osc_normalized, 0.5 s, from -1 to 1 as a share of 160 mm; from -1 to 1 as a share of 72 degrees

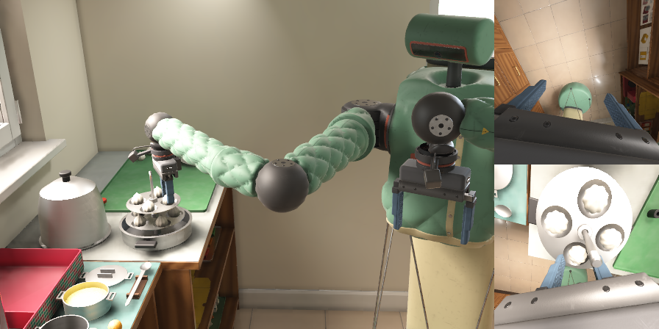R 468 -686 132, 0 0 -100, -58 -82 0, 45. L 686 133 322, 0 0 -100, 0 -100 0, 110. Base. Camera 1647 388 830, -77 -52 -36, -54 84 -5

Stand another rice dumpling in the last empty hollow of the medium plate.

[-0.005, 0.002, 0.260, 0.000, 0.002, 0.000, 0.12, 0.000, 0.000, 0.000, 0.000, 0.000, 0.000, -1.00, 0.000, 0.000, 0.000]
